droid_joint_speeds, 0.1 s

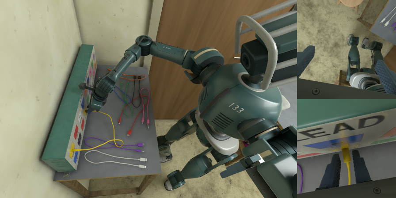R joints 88 45 -101 88 62 -63 65, 608 -277 74, 47 -11 -88, -23 -97 0, 23. L joints 157 52 -117 98 -47 113 -135, 340 279 445, 0 0 -100, 0 -100 0, 110. Torso joints 413. Base. Camera 560 215 740, -33 -56 -76, -93 34 15

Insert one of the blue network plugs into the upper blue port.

[0.13, 0.51, 0.06, 0.52, 0.04, -0.14, -0.07, 0.79, -0.01, -0.02, 0.00, -0.01, 0.01, -0.01, 0.01, 0.00, 0.000, 0.000, 0.000, 0.00]
